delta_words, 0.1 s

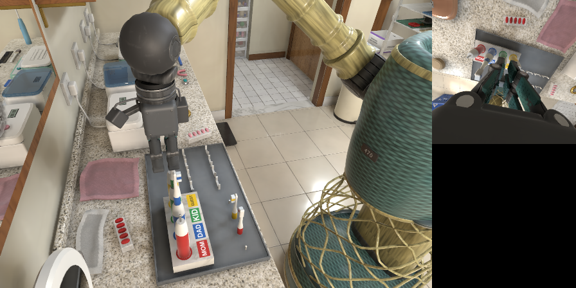R -95 393 427, -1 100 1, -24 -1 97, 10. Camera 1428, 1 63 77, 100 -1 0

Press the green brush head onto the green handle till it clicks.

R down 8 near 1 tipaway 0 close 10
